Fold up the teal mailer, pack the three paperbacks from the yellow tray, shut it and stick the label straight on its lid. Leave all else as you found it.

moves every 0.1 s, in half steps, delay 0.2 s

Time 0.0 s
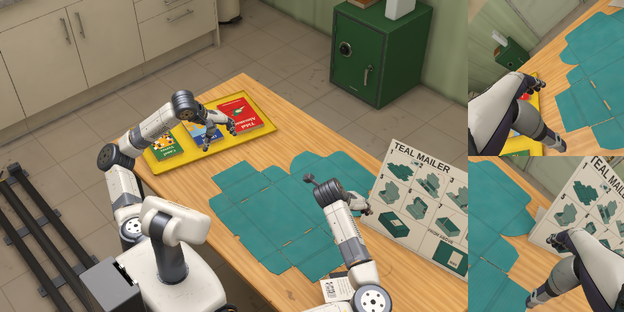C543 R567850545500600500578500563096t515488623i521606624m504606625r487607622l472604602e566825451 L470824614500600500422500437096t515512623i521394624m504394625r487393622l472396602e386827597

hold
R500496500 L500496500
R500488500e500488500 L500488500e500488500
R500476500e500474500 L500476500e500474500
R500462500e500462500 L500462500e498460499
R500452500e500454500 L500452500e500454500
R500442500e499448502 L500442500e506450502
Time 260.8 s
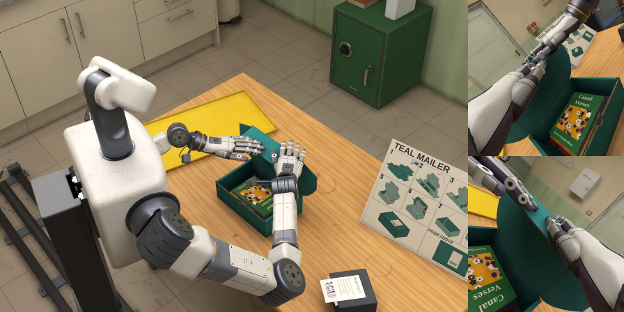C543 R523838583504589546517454587032t555604575i527647592m505654601r482645597l460623585e512804459 L484837594541591494409541497030t555396574i526357597m504346601r481354596l460378585e369821572

Ri500492510 L520520515491498514500l500500501
R501520498i500493508 L512516508494496513500
Rt501500500i500493509 L489514501
Ri500491511 L463514497499500502500r498505505
L436514496503498499500r497505506e432480470
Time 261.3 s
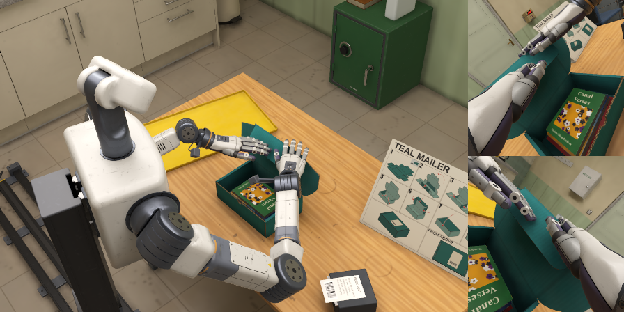C543 R524838584504589545517455588031t555604574i526647593m504653603r482645597l460623585e512804460 L487841597534593490406533493030t555396574i526357596m504347602r485353595l460377585e373822575

Ri501489512l500499501 L421510498499496496500r496505506e418470461
L426504510487494496500r497505506e429466478
Ri501488513m500501500l500499501 L440498523471494497500r498503504e449468501
Ri500488513m500501499 L462494534462492501500r500498498
L476492536460492502500r501496495
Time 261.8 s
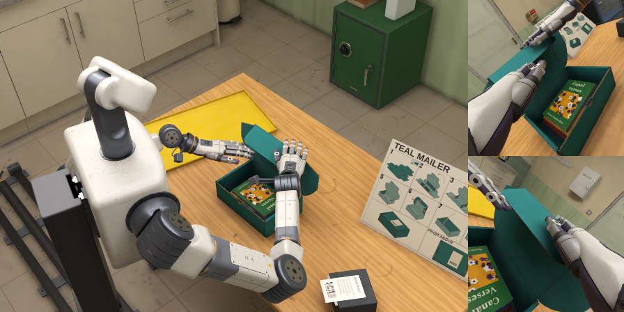C543 R524838584504589546517454587030t556604574i527646594m504652603r482645597l460622585e512804460 L473842596537592489407536490030t555396574i526357596m504347602r482359601l460378585e359816568

Rt499500500i499488512m500499501l500501500 L484492537460492502500r501496495
L485492535461492502500
Ri499489511m500499501 L485492535461492502500
Rt499501501m500500499l500500499 L485492535461492502500
Rt501500501m500499501l500501499 L487492536461492502500
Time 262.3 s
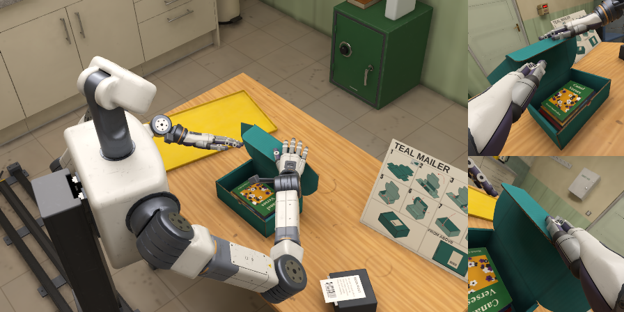C543 R524837585504588546517454587029t556604574i527642598m504654602r482645597l460623585e512804459 L465840603538584462408529472030t555396574i526357596m504347602r482356598l460378585e356813574

Rt499500501i499490510m500500499l500500499 L487494536461492502500
Rm500499500 L485494535460492502500
Rt499500500i499491509m500500498l500499501 L485494533460492502500
Rm500499499 L485494533461492502500
Rt499500500m500501497 L485494533461492502500
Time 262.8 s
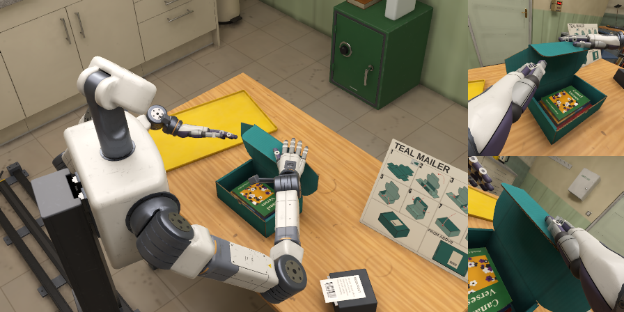C543 R524837585504588547517454587029t556604574i527643598m504653603r482645597l460623585e512804459 L461837611541565436411514457030t555396574i526357596m504347602r482355597l460378585e358812579

Rm500500497 L489494534461492502500
Rt498501501i499492509m500502495 L493496536461490502500
Rm500503494 L501498536461490502500
Rm500501500 L513498538461492502500
Rt499500501i500491511 L540500544462492501500
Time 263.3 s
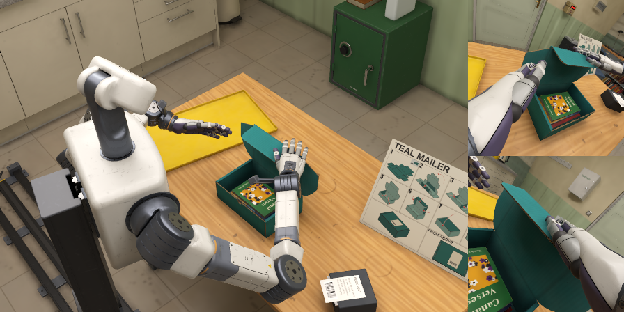C543 R524837585504589546517454587030t555604574i527644596m504653601r482645597l460623585e512804459 L457834618545544423414499449030t555396574i526357596m504347602r482355597l460378585e360811583

Ri500490511m500497505 L566504548464492501500
L584506548470492501500
Rt501499501i500488513 L583506537477492501500
Ri500488513 L562504509485494501500
Ri500487513 L537504482491496501500
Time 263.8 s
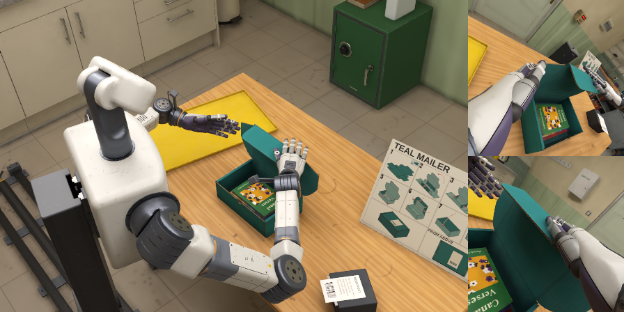C543 R524837585504588547517453587031t555604575i526646594m504654602r482645597l460623585e512804460 L468833628551519416418482446030t555396574i526357596m504347602r482355597l460378585e373813592

Ri500487512 L514504469
Ri500488511 L501502469
Ri500487512 L492500472
Rt500500499i500489510 L484500470
Ri499489510 L480498464i500500501
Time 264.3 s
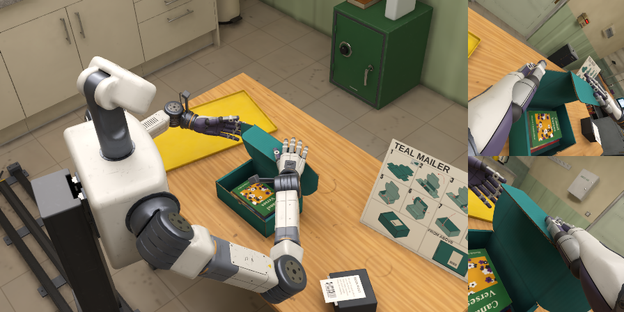C543 R524837585504588547517453587030t556603575i527644596m504654602r482645597l460623585e512804459 L477833625553512416419477445030t555396574i526357596m504347602r482355597l460378585e377816591

Rt499501499i499491508 L482498459
Ri499490509 L487498450
Ri500492507 L492500445i501504504
Ri500492507 L494510446i501504504
Ri500494505 L495518450e478502470
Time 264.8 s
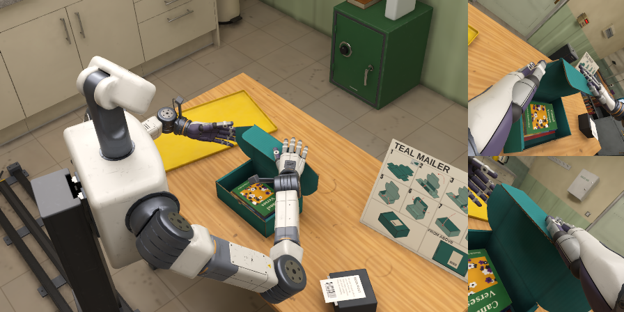C543 R523837585504588547517453586030t556604574i527644596m504654602r482645597l460623585e512804459 L472832615554513417420477444031t555396574i526354594m504347602r482355597l460378585e369816583

Ri500493506 L504518455
Rt500500501i500495504 L518510457
Ri500495504 L531506462
Rt500499501i500495504 L539504470i499502502m499503503
Rt498500501i500495504 L545504479i499501501m498504505
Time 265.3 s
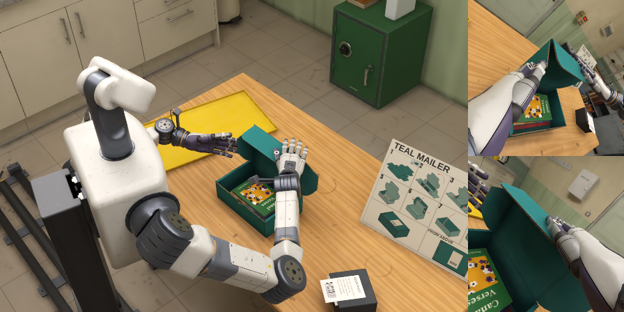C543 R523837585504588547517453587030t556604574i527645595m504654602r482645597l460623585e512804459 L471834603554513417420478444031t555396574i528357596m505345599r482355597l460378585e365817576

Rt500499501i500496504 L545506485i499499499
Ri500496503 L544506493
Ri500496503 L542504501m500504504
Rt499500501i500497502 L536504505i500499499
Rt501499501i500497502 L523504507m501501501
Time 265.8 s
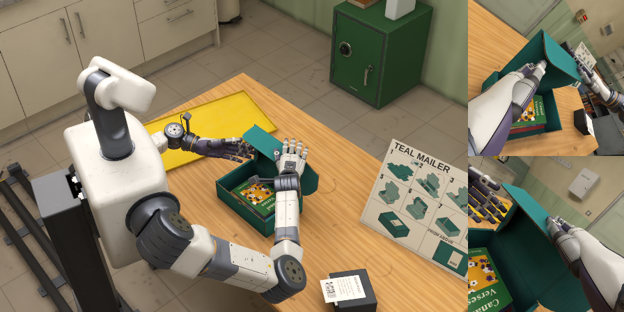C543 R524838585504589546517454587031t555604574i527648592m504654602r482645597l460623585e512804459 L481835598554512417420477445029t555396574i526357597m503348603r482355597l460378585e371820577

Ri500497503 L486502504
Rt500500501i501496503 L451498503m501498498
Rt499500501 L427496519
L423498545m501497497
Rt500499501i500494505 L437502581m501497497
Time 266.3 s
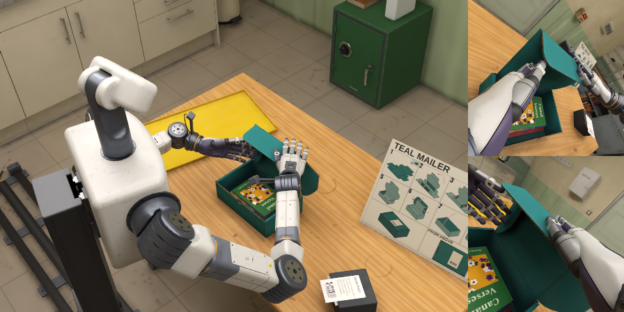C543 R524838584504589546517455587032t555604574i528648591m504654601r482645597l460623585e512804460 L478835599553513416420477445028t555396574i526356597m504350605r482355597l460378585e367818576

Ri500496504m500498502 L458504598503502499500m500498498
Rt501499502i500497504 L486490577515506499500
Rt499499502i500498504 L501478544527510500500
Ri500497505l501499501 L508470521535510501500
Rt500499502i499496506m500499501r501500501 L509468518538510499500
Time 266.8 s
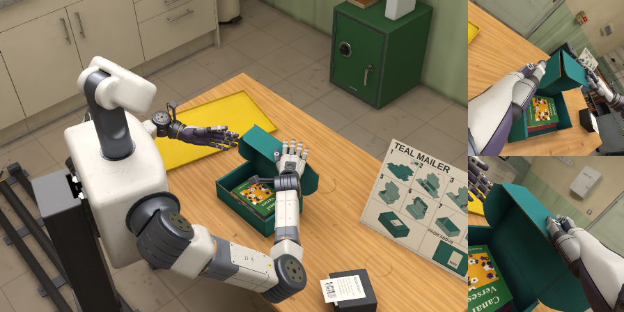C543 R524838584504589545517455588030t555604574i527645593m504654602r482645597l460623585e512804460 L467834615552516416419480445030t555396574i526356597m504347602r482355597l460378585e366815583

Rt499500501 L509468518538510499500
Ri499495507m500499501 L509470518538510499500
Rt500500501m500499501r500497503 L511470518538510499500
Rt501499501i499494507m500501500r500496504 L510474516536510499500
Ri499493508r500497503 L507484511523506499500
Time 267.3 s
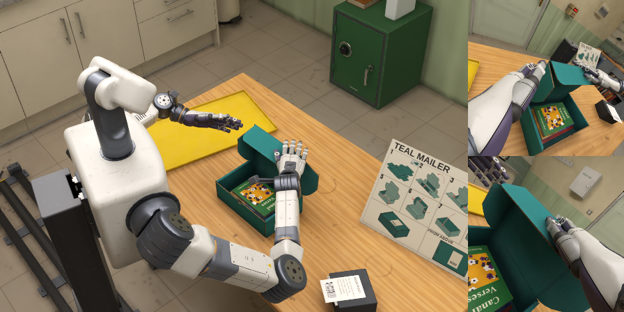C543 R524838584504589545517455588030t555604575i527646593m504653602r482647595l461622585e512804460 L468827620545542421414497449030t555396574i526356597m504347602r482355597l460378585e366811590

Rt501499500r500499500
Ri499493509m500498502r500501499
Rt501500500m500497503l499500500
Rt500500501i500494507m500496504
Ri500493508m500494505
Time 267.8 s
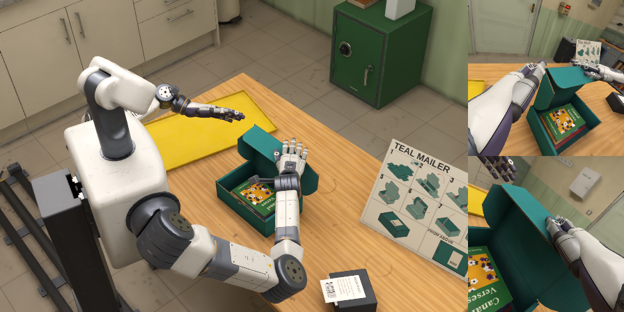C543 R524838584504589546517454587032t555603575i527645594m504656599r483643598l461622585e512804460 L469823622542555428412506454030t555396574i526356597m504347602r482355597l460378585e366809593

Rt499500500m500498501
Rt500500499i499493507m500495505 L505504506
Rm500499499
Ri499494507m500495504
Rt501500500i499494507m500499498
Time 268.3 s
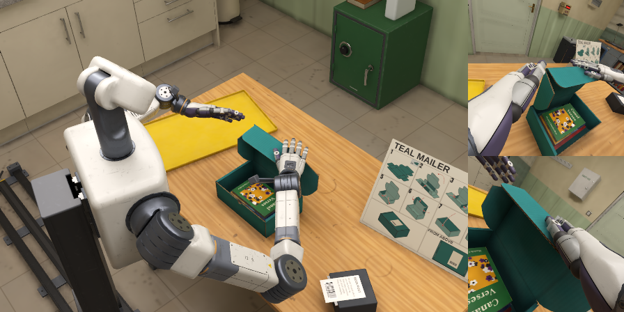C543 R524837585504589546517454587030t556604574i527644597m504653603r482645598l460622585e512804460 L469823622542555428412506453030t555396574i526356597m504347602r482355597l460378585e366809593

Rt502499501i499494507
Rt501499501i499493507m501501496
Rt499500501m500501498 L503502503502502501500
Ri499491509m500500502 L509494505515504500500
L515486507527508500500
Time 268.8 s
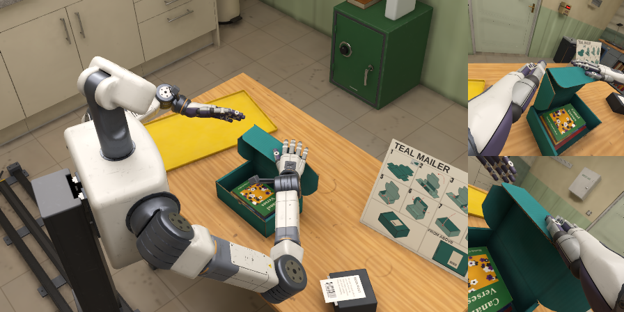C543 R524838584504589546517454587030t557604574i527645594m504652602r482645598l460622585e512804459 L469824622542555428412506453030t555396574i526356597m504347602r482355597l460378585e366809594

L522482505536510499500
Rt499499502i500492510m500501499 L527486502539510498500
Rt500499502r500500499l501501500 L530494499539508496500
Rt499499502 L535500494539508496500e505494510
Ri499489512 L543508489539508496500
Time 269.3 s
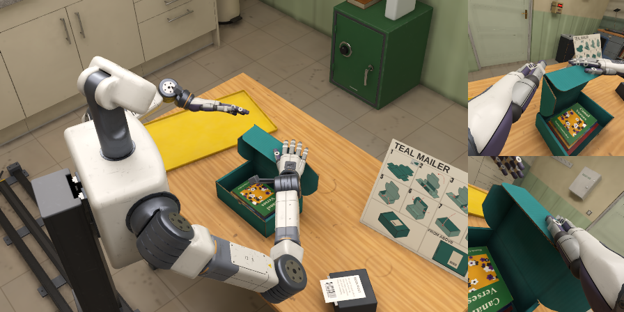C543 R524838584504589546517454587029t556604574i527645594m504652603r482645598l460622585e512804460 L473821623538570439409516462030t555396574i526356597m504347602r482355597l460378585e368807597

Ri499489512r500501500l500500499 L549514484537508495500
Ri499489512l500499500 L552520481538506493500
Rl500501499 L553520479538506493500
Rl500500501 L553520479538506493500
L553518479538508493500
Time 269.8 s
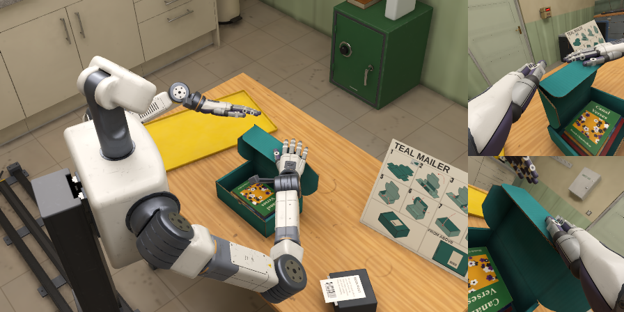C543 R524838585504589546517454587031t555604575i527645595m504653602r482646597l460623585e512804460 L483823621538585463408531476030t555396574i526356597m504347602r482355597l460378585e371807599

L548518480535506494500
Rt499500500i500489512l500497503 L543518482533506496500
L536516486527504496500
L528512492518504495500
Rt499501500l500501498 L516508495511502497500
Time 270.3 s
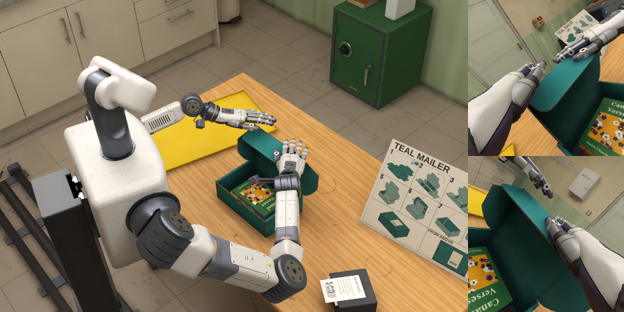C543 R524838585504589546517454587031t555603575i527645595m504653602r482645597l460623586e512804460 L495828616541591489409540493030t555396574i526356597m504347602r482355597l460378585e377811598

Rl500502497
Ri500488512
Rt499500500l500501499
Rt501499500i500487513
Rt500499500i500486513 L501506503
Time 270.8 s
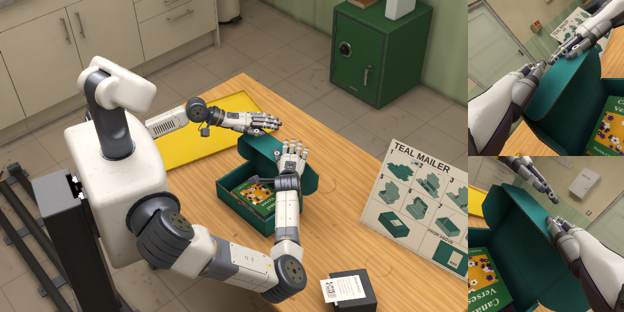C543 R524838585504589546517454587030t555604574i527645595m504653602r482645597l460623585e512804460 L498829615542590497409542498030t555396574i526356597m504347602r482355597l460378585e379812597

L500514500
Rt501499501 L497524497
Rt503499501i499488512 L495528496
L495530496
Rt500500501 L498534499
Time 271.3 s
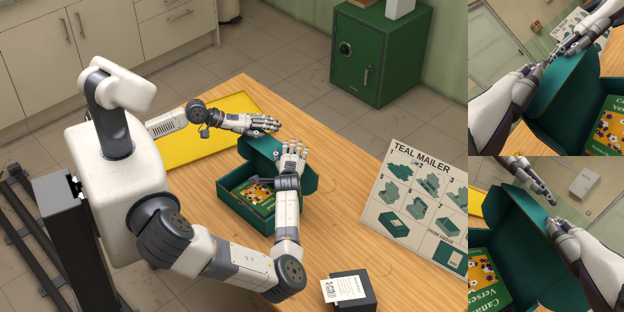C543 R524837585504589546517454587029t556603574i527642597m504653602r482645597l460623585e512804460 L498831615543590496409542498030t555396574i526356597m504347602r482355597l460378585e379813596

R501520496t496501501 L500536500
R503504499t497500501 L502534501
R505482497 L500532500i500502503
R508458494492502506500t499500500 L501528503499500504500i500503504
R511444485496502513500t501500499i499491508 Lm500501501
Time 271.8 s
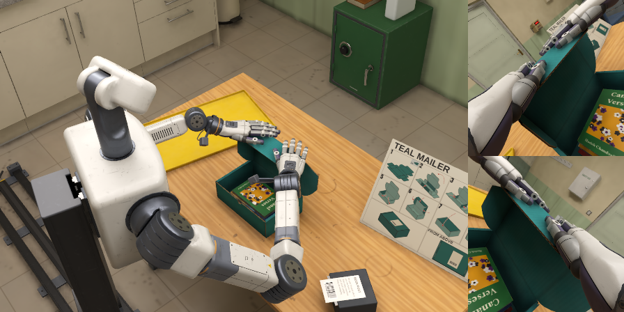C543 R524836584503589545517455588028t555604575i527640600m504653602r482645597l460623585e513803460 L497838614544590497410544498032t555396574i527353592m504346601r482355597l460377585e377814593

R515452471498504525500i499500500 L503524503m500502502r500500501
R519470460500506534500i500510490 Lt499500501i500505507
R521480454498506539500i501512488 L501524503i500506508m500502502
R520484452500506540500i501508492 Li499507508r500501501l501501501
R520484452500506540500i501504496 Lt500501502i499507509
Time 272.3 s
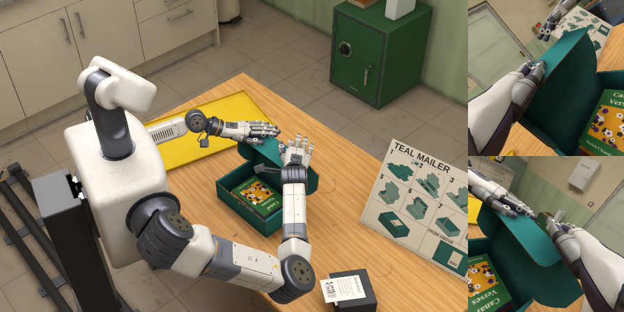C543 R526826578491590543526460588025t555604574i526634606m504653602r482645597l460623585e517799455 L498838614546589497411546498032t555396574i527352591m505347602r482353595l460377584e377814594

R520486452500508540500 Li499508510r500502503
R519486454500508540500 Li499508509m500499500r500503504l500500501
R519488454500506540500 Li499509511r500504504l500501501
R520490458501506538500 Li499510511r500503503l500500501
R520492462502508539500 Li499510511
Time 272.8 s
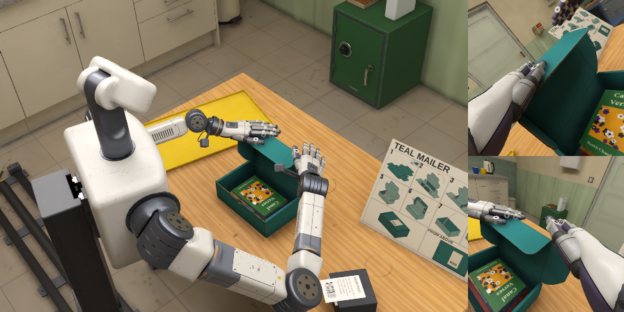C543 R529821564462581545545473585030t556604574i527643597m504653602r482645597l460623585e519796441 L498838615546589497411546498032t556396575i527354593m505346601r482353595l460377585e377814594

R519496468502508539500 Lt501500500i499511512m500503503r500501500
R519502473502508539500e492506479 Li499511512m500504504r500500499l500501500
R519506479504508539500e492508485 Li498511512m500503502r500499499l500501501
R520510483504510539500 Lt501501500i498512512m499500500l500500499
R519516487505510537500 Lt500500501i498513514l500500501
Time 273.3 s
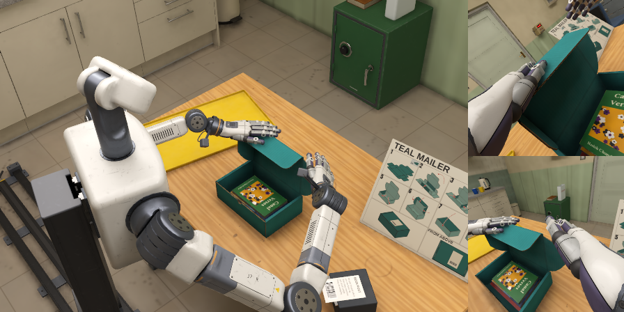C543 R532819555441563550557488581030t556604574i527643597m504653602r482645597l460623585e518798435 L498838615546589497411546498031t556396574i527354594m505348603r482356598l460377585e377814594

R519518493505510537500 Li498514514m500499499l500501501
R515524500505510537500 Lt499500501
R515528507505512537500 Li498514514
R511540518505512537500 L499526502l500501501
R508548528505510537500
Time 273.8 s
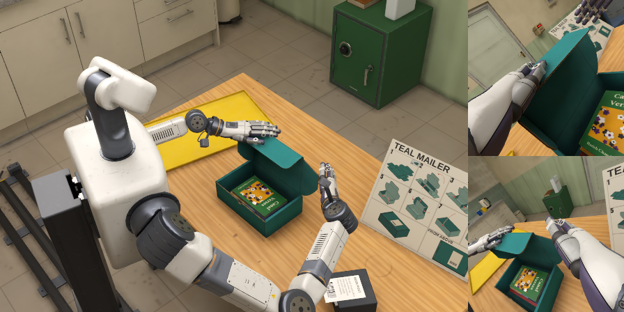C543 R536821552429541558564503577030t556604574i527643597m504653602r482645597l460623585e514802435 L498838614546589497411546498030t556396574i527355595m504347602r482355597l460377585e377814594

R504552535506510535500 Li499514514
R497550537505508529500 L497526501
R481536532502506520500 Li499514515
R469520524501504511500 Li498515515
R466508514 Li498516516l501500500
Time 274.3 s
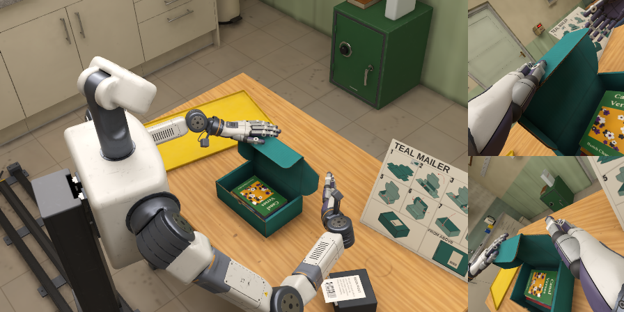C543 R537831559426516565567520571030t556604574i527643597m504653602r482645597l460623585e508809444 L498838615546588496411546498030t556396574i527355595m504347602r482355597l460378586e377814594

R469502505
R468500496 Li498517516
R466498489e494504467
R460498487e493502464 Li498517516
R455498490e489504467 Li498517516l499500500
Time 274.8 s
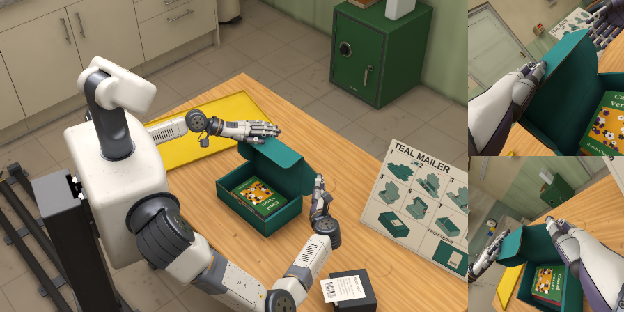C543 R528833561427512567568523570030t556604574i527643597m504653602r482645597l460623585e504812443 L498838615547588496412547498030t556396575i527355595m504347602r482355597l461378586e377814594

R448498498e488506473 Ll499499500
R442500505e488506479
R444510505i500498502r500499501e484508484 Li499517516
R446518504i500498503 Lt500499500
R453518515 Ll501502501
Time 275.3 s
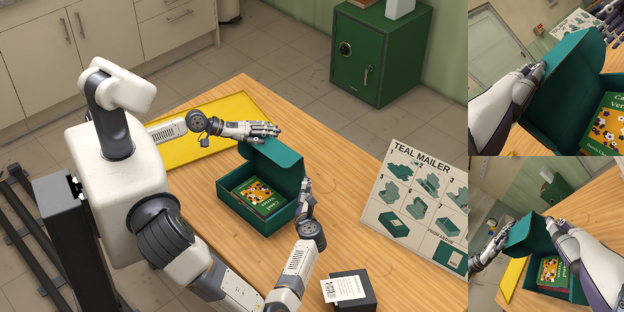C543 R517832558427513567568522569030t556604574i527644595m504653602r482646596l460623585e502813434 L498838614547588496412547498030t556396575i526356596m504347602r482355597l460376585e377814594

R462510528m499499502 Ll501502502
R469506538 Lt498499500l500501500
R477504545i498498503m499497503 Ll500499499
R487506548i499499501m498497504 Lt500500501
R495506549i500500499
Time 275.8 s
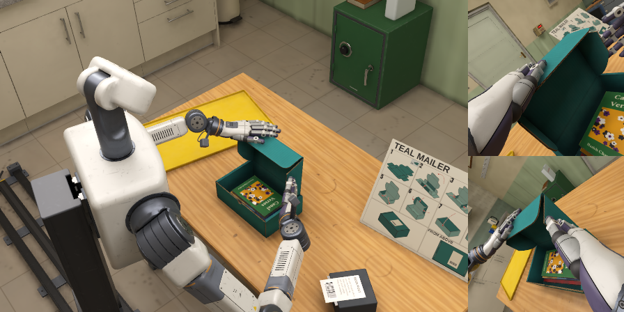C543 R506834562427512567568522570031t556604574i527643597m505655600r482645598l460623585e499815435 L498838614547588496412547498029t556396574i527356596m504347602r482355597l461378586e377814594

R500506546i501502498m498497504
R506506542i501501498m499495505
R509504537m500495505
R510504522m500497502
R500500485m501501499
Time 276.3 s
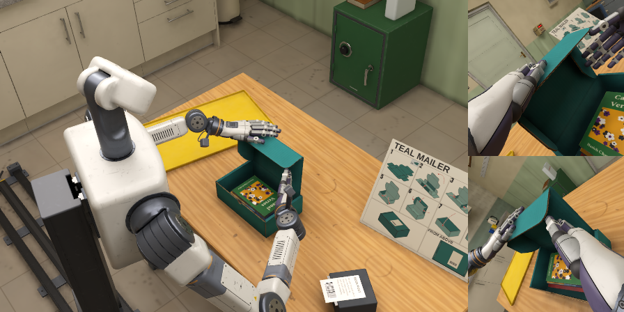C543 R505835571427512567568522570029t556604574i527644597m503652604r482645598l460623585e499816444 L498838614547588496412547498030t556396574i527356596m504347602r482355597l460377585e377814594

R495498450m501502497e503496444 L494526500498500514500
R510498423m501503496e501494425 L486516491494500519500
R536500419m501504496e497492430 L478502484487500527500i498517516
R571502428m501504496e500492454 L467492477481502532500
R583504443501498498500m500502498e508490475 L459488470478502535500t500501500i498515514
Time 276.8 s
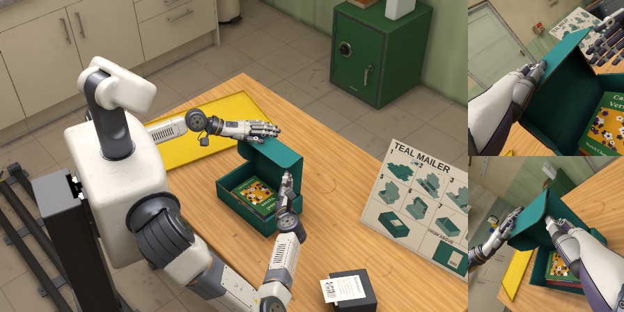C543 R506834563427513567568523570028t556604574i527643597m504650604r482645598l460623585e499815434 L497837613544590494410543496030t556396574i527357597m504347602r482355597l460377585e377813594

R547504458499494485500e509488478 L451490463478500537500t501500500i497514512
R498504468496490472500 L444492457478500535500t500500499i497509508
R466502468494490465500 L440496452483500526500i499502502
R460502466493490462500 L437506448488500517500i500498498e457490484
R460500466493490462500 L440524450496502505500i501497497e447498462
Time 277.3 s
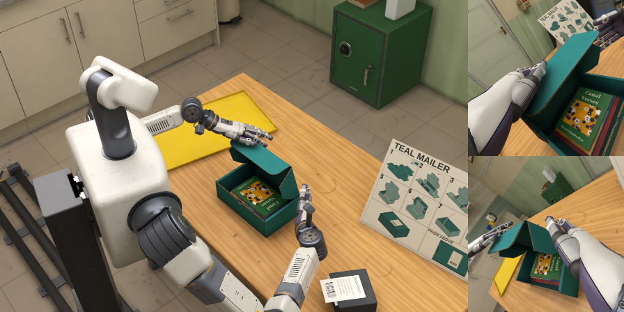C543 R516836550426523563567515573030t556604574i527643597m504653602r482645598l460623585e501812426 L485833604520595477402519491023t556396574i525370610m504347602r482355597l460377585e372808598

R462500469495488463500 L446540453503502497500i502497497e440502445
R464502470494488465500 L456552461506502494500i502498498
R464504470494490465500 L462556467508500494500i502501501
R464504470493490464500 L470552476508502496500i502503503
R461506471493490464500 L477548480504502501500
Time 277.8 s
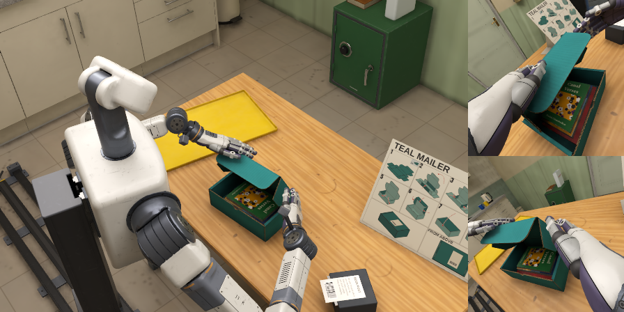C543 R507836542432547556563499578030t556604574i527643597m504653602r482645598l460623585e502807418 L473838594520595476402518491028t555396574i525360600m504347602r482355597l461377585e360808589

R461504477495488463500 L492524493
R459506483495488463500 L498510499502500501500
R459508491495490463500 Li499501501
R458510499495490463500 Li499500501
R457512509497490463500 Li499500500
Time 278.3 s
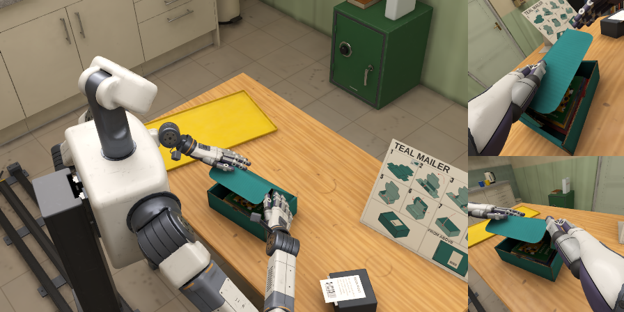C543 R497839535448571547552483584030t556604574i527643597m504653602r482645598l460623585e501805410 L469846590523595479403522491028t555396574i528361601m504347602r482355597l461377585e354808582

R458514520497492463500 Li499500500
R458516533498492461500 Li499498498
R457518543498492461500m500499501
R455520549499492462500m500500501 Li499500500
R455518549501492465500 Li500500499
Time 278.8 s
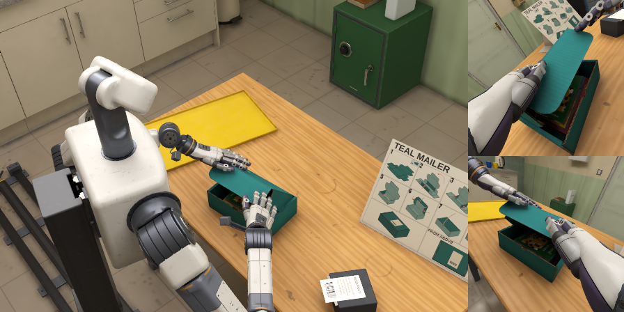C543 R488842538468585542540472587030t556604574i527643597m504653601r482645598l460623585e494812414 L469846590523595480403522492028t555396574i527359600m504347602r482355597l460377585e354808582

R471512531499494477500r504500500 L498502499i501503502
R488506513r505500500 Li501499499
Rr505500500 Li501498498
Rr506500500
Li501499498
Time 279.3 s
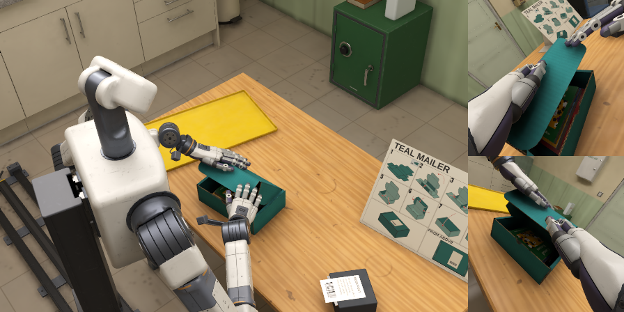C543 R482845546487590541529464589030t556604574i527643597m505654601r479645597l460623585e486820423 L468846590523595479403522491029t555396574i526359599m504347602r482355597l460377585e354808582

R488506511498496493500m499498501r506500500 Li501499499
R475512526498494480500
R468516534499494477500m498499500r506499501 Li501500500
R471514533498494479500m498499501
R480510523499494485500m498500500
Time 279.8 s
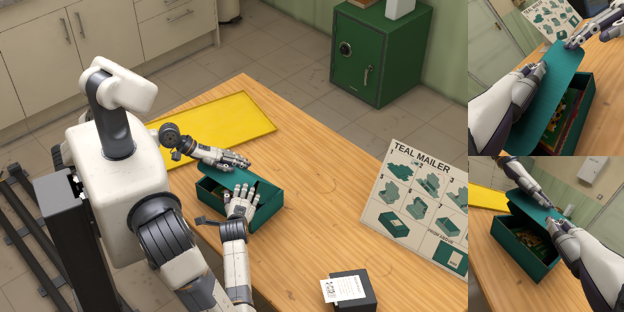C543 R479847549493591541524462589030t556604574i527643597m505654601r482645597l460623585e482823427 L469846590523595480403521492030t555396574i527355595m504347602r482355597l460377585e354808582

R490506512r504499501 Li501501501
R497504503497498497500m498499501r504499501 Li500501501
hold
Rr503499502
hold
